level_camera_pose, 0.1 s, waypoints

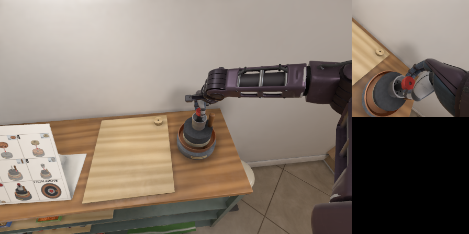R 89 445 425, 1 100 -9, -11 9 99, 28, tips 8 19 104, 21 58 105, 6 62 105, -8 33 51, -18 33 46. Base. Camera 665, 0 75 66, 100 0 0
R522611356501600491489509599028t500500500i500500500m500500500r500500500l500500500 B500500500

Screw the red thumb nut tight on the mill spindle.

R523611356496600492549509587013t509523493i497488496m498486496r499500499l500501497 B500500499
